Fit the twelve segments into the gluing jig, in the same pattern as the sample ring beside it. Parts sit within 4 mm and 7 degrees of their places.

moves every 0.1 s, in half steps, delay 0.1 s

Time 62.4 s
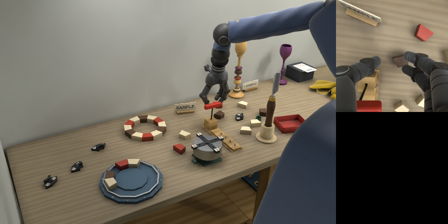C528 R559695632496598520588494547044t500466677i515532678m485532678e656575575

R603500518490530498500
R606502517490530498500
R606504513490528498500
R605504510491528501500e565514491
R605504508491530501500
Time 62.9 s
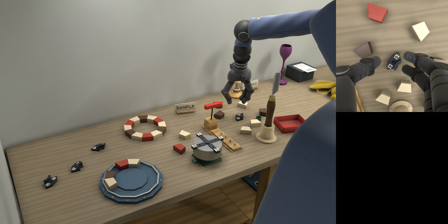C528 R590697637501599510598497520044t500466677i515532678m485532678e679579573

R606506506491530501500
R604512506491528501500
R592516505490526502500
R573518503493522501500
R549518502496516500500
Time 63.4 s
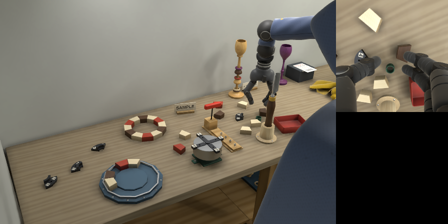C528 R616701638500600502600500495044t500466677i515532678m485532678e696585569

R529516499496510500500
R514508497
R503500497500502500500
hold
hold
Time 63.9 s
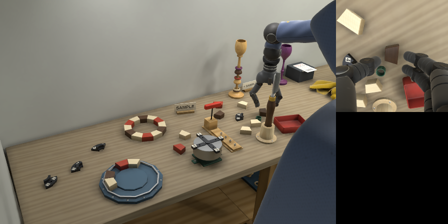C528 R620704638500600500599500490044t500466677i515532678m485532678e699587569

hold
hold
hold
R499494497
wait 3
R498512499
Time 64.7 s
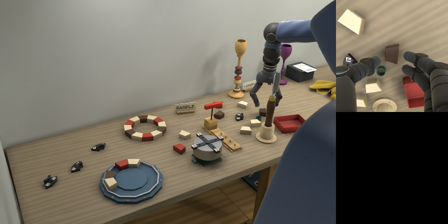C528 R620703639500600500599500490044t500466677i515532678m485532678e699587569

R498526504501500498500t500501500i500499500m500499500e483508508
R498534504t500504499i500497499m500497499
R498528499t500504500i500496500m500496500
R502520496t500510500i500489500m500489500
R501510498t500502500i500498500m500498500
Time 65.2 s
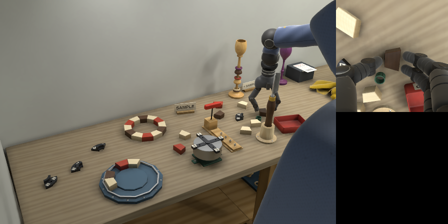C528 R620711639501600500600499490035t500471677i515528678m485528678e697589570

Rt500502500i500498500m500498500
Rt500502499i500499499m500499499
Rt500506499i500495499m500495499
Rt500508498i500493499m500493499
Rt500508498i500493499m500493499
hold
R499494497i500494498m500494498
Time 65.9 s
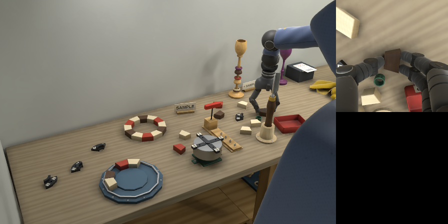C528 R620712640500600500600500490029t500474677i515525678m485525678e697590570

R497480497t500508497
R493462497500498500500
R472448494500494500500
R449442493500488500500
R421450490500484500500
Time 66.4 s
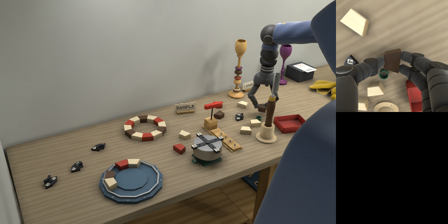C528 R614703639500600500600500495028t500474676i515525678m485525678e694586570

R401462488500482500500e420476520
R393474487501482498500
R389478485500482500500
R392482484500482500500
R392484482500482500500
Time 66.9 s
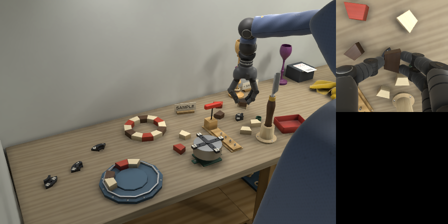C528 R589696637500600500600500509028t500474676i515525678m485525678e676581574

R392486478500482500500e408494511
R392488473500482500500e410494507
R392488469502482501500e411496505
R392490467501482503500e414498502
R397492462499484502500
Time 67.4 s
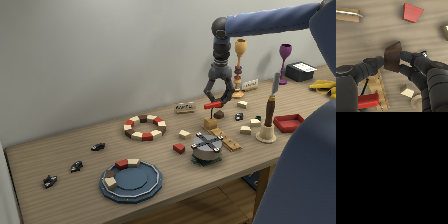C528 R557694630501600500596499528028t500474676i515525678m485525678e648577576

R399494457500484500500
R401496451500482500500
R404494446502482501500
R407494438502482501500
R411496433499482502500
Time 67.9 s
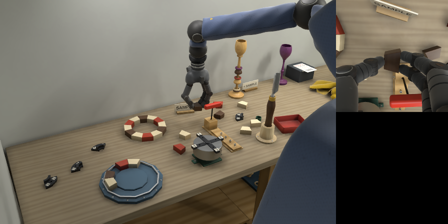C528 R531693617501600501590499543028t500474676i515525678m485525678e627576575

R416498427499482502500e431500488
R420498422500482500500
R425496416500482500500
R431498412500482500500
R437500408499482502500
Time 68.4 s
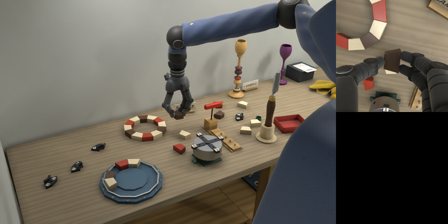C528 R511693599501600500583499556028t500474676i515525678m485525678e613575572

R439500404499482502500
R444500402500482500500
R449500400500482500500
R453502397500482500500e448498480
R457502397500482500500e450496479
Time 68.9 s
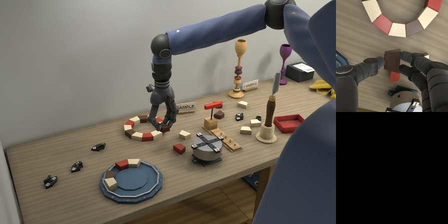C528 R496694574500600501572499569028t500474676i515525678m485525678e601574567

R457504397499482502500e450500479
R460504396497482501500e450508481
R463506395498482499500e449508478
R464510397500484500500e446506474
R470514407500486500500e449508476
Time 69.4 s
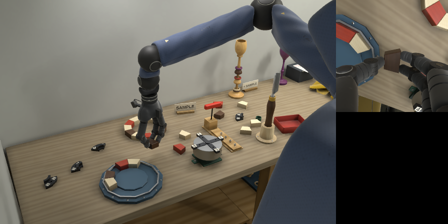C528 R485696546500600501559499580028t500474676i515525678m485525678e587573561

R476514424500486500500e460514483
R482516445499490502500e470518489
R489516465497494501500
R494508484
R498502495
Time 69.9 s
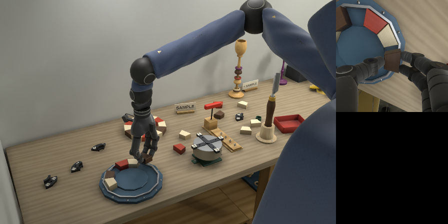C528 R480700531500600500552500586028t500474676i515525678m485525678e578575557

hold
hold
R498502499502500501500
R498508499
R499514497503498499500
R499518497
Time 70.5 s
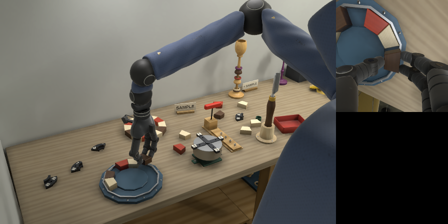C528 R479702531500600501552499586028t500474676i515525678m485525678e577576557

R497516497500500500500
R495514496
R497512497
R497512497
R498512499
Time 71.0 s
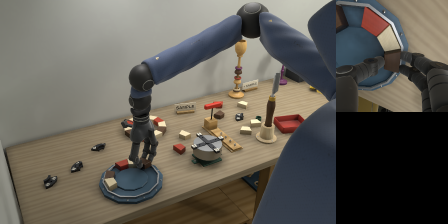C528 R479707531500600501551499586028t500474676i515525678m485525678e575579557

R499510497
R499504497
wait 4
R501500498
R501502498
hold
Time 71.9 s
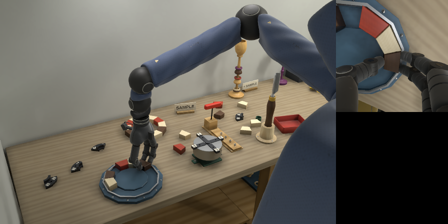C528 R478709531500600501551499586029t500474676i515525678m485525678e575580557

hold
R500500496t500504499i500497499m500497499
R500498496t500501500i500500501m500499500
R501496498t500498500i500501500m500501500
R501492498t500497500i500503500m500503500
R501482498t500496500i500504500m500504500
R503470499502500501500i500504500m500504500
R512458514505498504500t500497500i500503500m500504500
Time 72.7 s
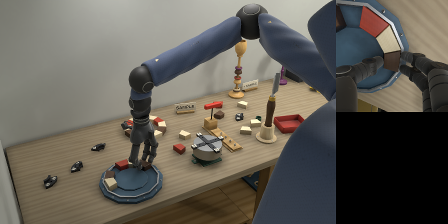C528 R479706531500600501551499586036t500470676i515528678m485528678e576578557

R525454533509496508500t500497500i500503500m500503500
R544462556514496513500i500503500m500503500
R556476572517496516500
R560486578518494519500
R561492581518494519500e603488538
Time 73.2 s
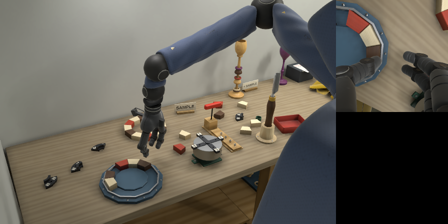C528 R489698545489599512549494587043t500466677i515532678m485532678e596571564

R559496580516494518500
R560498578516494518500
R560500578518494519500
R562500579518494519500
R562504579516494518500e614528527
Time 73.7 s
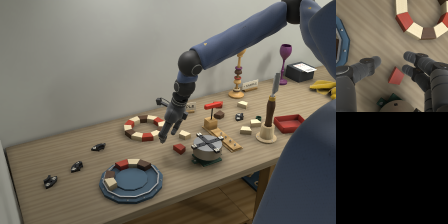C528 R505698567472592527545488589044t500466677i515532678m485533678e626572573

R558506577516494518500e614532523
R551512568514496517500e603538518
R542516555513496514500e591542515
R527518538510498511500e567536511
R515518520508498508500
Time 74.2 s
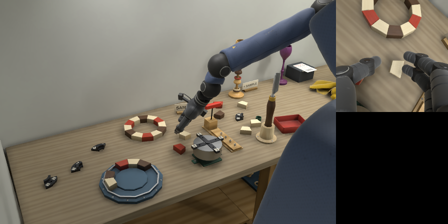C528 R518700585459584536543483589044t500466677i515533678m485533678e647578577

R507510505
hold
hold
R499498497
R499500497
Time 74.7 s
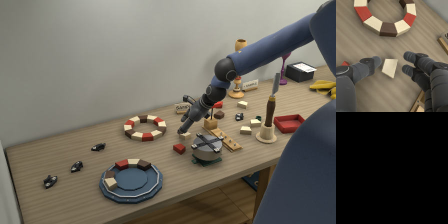C528 R520703588456581538543482588044t500466677i515533678m485533678e652582578

R500512500499500502500
R500522500
R503528499499500502500t500503499i500497499m500498499
R501526498t500503500i500497500m500497500
R499518497t500511500i500489500m500489500
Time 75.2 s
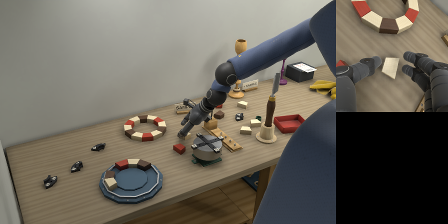C528 R520709588455581538543483589040t500468676i515531678m485531678e652586579

R499510497500500500500t500501500i500499500m500499500
Rt500502500i500498500m500498500
Rt500504500i500495500m500495500
Rt500504500i500495500m500496500
Rt500504500i500495500m500495500
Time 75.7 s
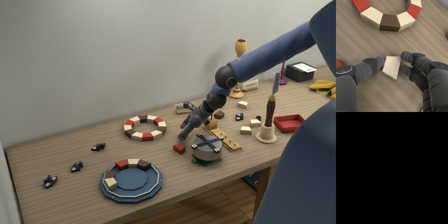C528 R520711588455581538543483589027t500474677i515524678m485525678e652587579

Rt500501500i500500499m500499500
Rt500504499i500499499m500497499
Rt500507498i500497499m500494498
Rt500507497
R499488497t500507498i500496499m500492498
R500470496i500497499
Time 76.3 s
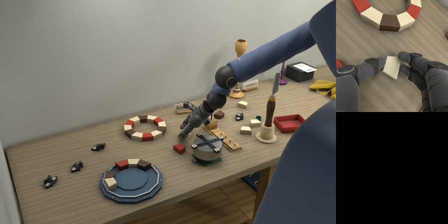C528 R520711588455581538543483589024t500477676i515520677m485526678e652587579

R495452487500504500500
R487440470501510498500e472456490
R473442447501512498500t500506498i500499500m500491497e438450487
R457450423501514498500e407452484
R451466407501516498500e382458480
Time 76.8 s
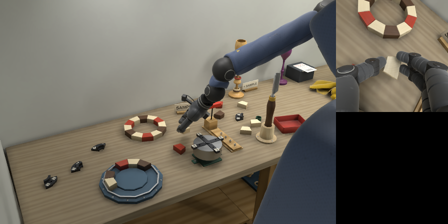C528 R516698581457581541549483586022t500477676i515518676m485526678e641576576

R449480402503516497500e366462473
R448488397503516497500
R448492399501518498500
R448496399501518498500
R447500396502516496500e353482441
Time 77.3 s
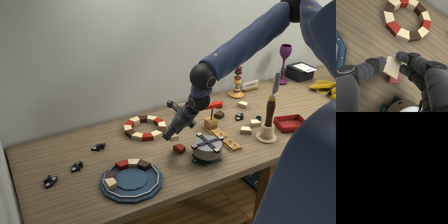C528 R503694555465581547561482577022t500477676i515517676m485526678e604567566

R446502398502516496500e355486431
R448504399501516498500e364494426
R453510406501516498500e375488420
R459514419501512498500e388466406
R468518438503510499500e408456406
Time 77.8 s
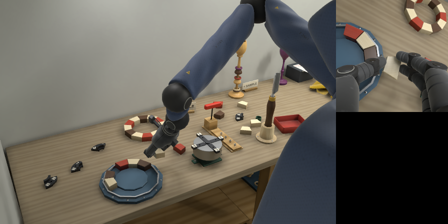C528 R489696530473581552571480567022t500477676i515517676m485526678e569561544

R482518462501508498500e438474432
R491514481500504500500e470496470
R498508495
hold
hold
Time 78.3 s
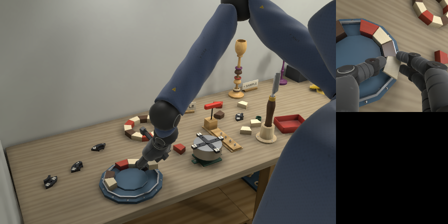C528 R485700523476581554574479564022t500477676i515517676m485526678e560558535

hold
hold
R498496495
R497496492
R498502495
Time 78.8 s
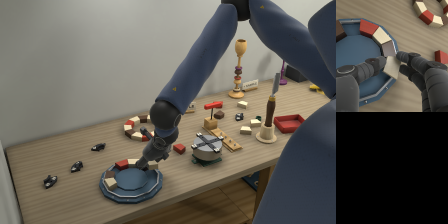C528 R485700523476581554574479564022t500477676i515517676m485526678e560558535

R500508496
R499514497
R499518497
R496518498
R496514498
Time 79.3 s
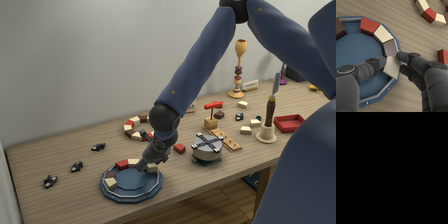C528 R485703522476581554574479564022t500477676i515517676m485526678e558560535

R496512498
R496512498
R498510499
R499508497
R501504498
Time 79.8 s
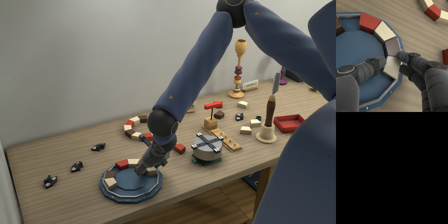C528 R484707523476581554574479564022t500477676i515517676m485526678e556564535

hold
R501500498
hold
Rt500504499m500492498
R499498497t500501500m500497500
R499496497t500499500i500501500m500501500
R501496498t500498500i500502500m500502500
R501492498t500497500i500504500m500503500
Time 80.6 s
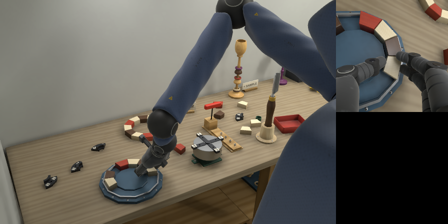C528 R484708523476581554574479564023t500476676i515517676m485527679e556564535

R501484498t500496500i500505500m500504500
R499474497t500493500i500510501m500506500
R499456497i500510501m500503499
R499442497t500495500i500508501e521460496
R501440498i500505501m500499500
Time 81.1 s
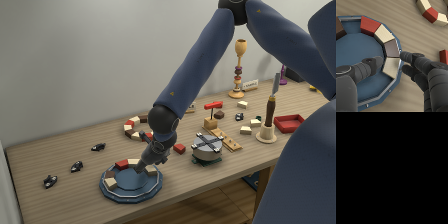C528 R484702523476581554574480564037t500469676i515526677m485532678e558560535

R502450496
R501470498
R500488500
hold
hold
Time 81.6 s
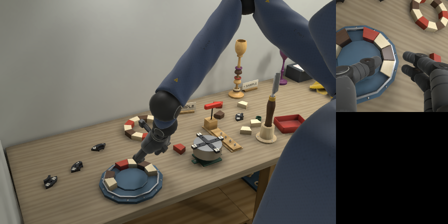C528 R484692523476581554574480564042t500467676i515531678m485531678e562553534

hold
B499496502
B498489507
R501498498 B498482514
B497474519
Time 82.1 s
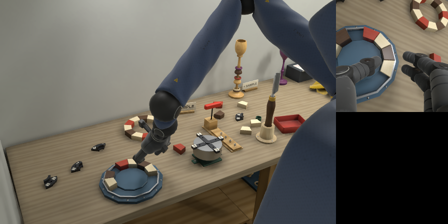C528 R484692522476581554573479565042t500467676i515531678m485531678e563552534

B496466524
B495460529
B495454533
B495448537
B495443541
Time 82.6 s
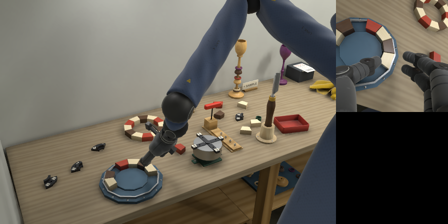C528 R490692519471581551567479571042t500467676i515531678m485531678e567553538

B494439544
B493436546
B493434547
B494432548
R501498498 B494432548
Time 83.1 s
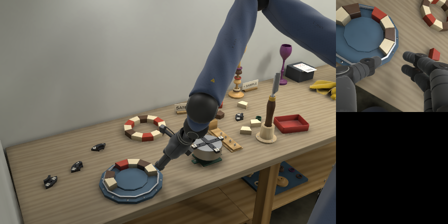C528 R501692514462581546554479581042t500467676i515531678m485531678e573553545

B494433548
B494435547
B494437545
B494440542
B494445540
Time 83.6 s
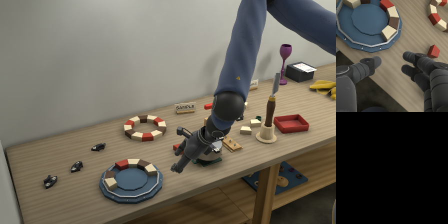C528 R512692511455581538539479590042t500467676i515531678m485531678e578553554

B495450536
B495455532
B496462527
B496469522
B497476517
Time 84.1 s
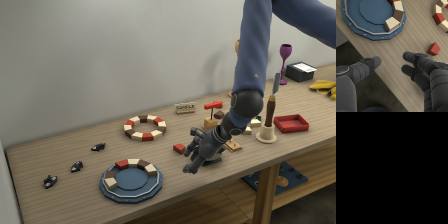C528 R521692510450581532527480594042t500467676i515531678m485531678e581553561

B498484512
B499492506
hold
hold
hold
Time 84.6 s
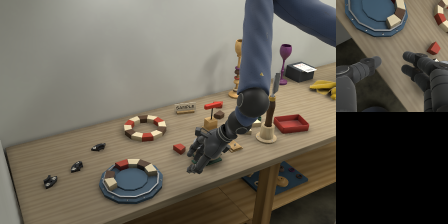C528 R524692510449581530524479595042t500467676i515531678m485531678e582553564

hold
R509484508499500497500t500499500i500502500m500501499
R517474520498500495500m500501499
R532470538494500493500m500501500
R546476555493500491500
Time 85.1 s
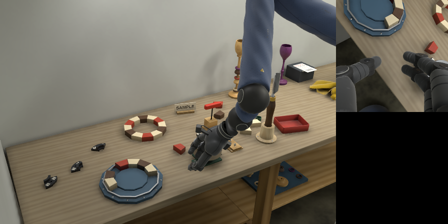C528 R526689513451582529523480595043t500466676i515532678m485532678e586549572

R556480572492500488500
R563484581491500485500e557488616
R566488585492500483500
R566490585492500483500
R567494583491502485500
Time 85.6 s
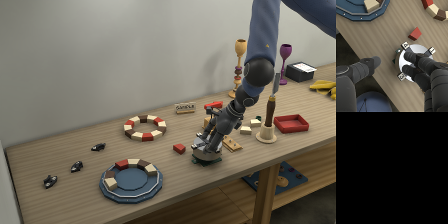C528 R542685533461589522521485597044t500466676i515533678m485533678e601546602

R566496585492502483500e577506614
R566496585494500484500e582508607
R567496583494500484500e586514604
R567498583492500483500e593520603
R566500585492500483500e599522599
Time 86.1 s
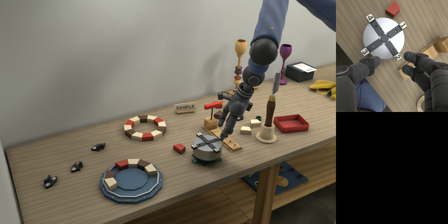C528 R561685556473595515519490598044t500466676i515533678m485533678e624548630

R564502584491502485500e599528593
R565506582493502486500e598532586
R565512582494500484500e597536579
R563520581494500484500e594540571
R560528578492500483500e588546564
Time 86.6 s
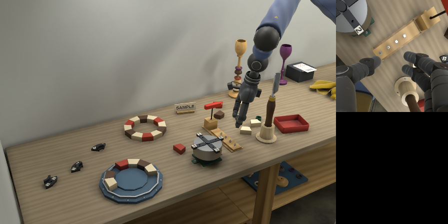C528 R579688579486599507518495598044t500466676i515533678m485533678e651556652

R558540573494500484500e576550557
R545550556495500487500e551562548
R530552537496500489500e529578543
R515546520498502490500e509566530
R507534509499502493500e497538512
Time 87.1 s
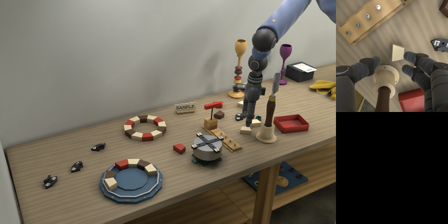C528 R591700595498600500518500598044t500466676i515533678m485533678e663572664

R503516499
hold
hold
hold
R499500502500498500500
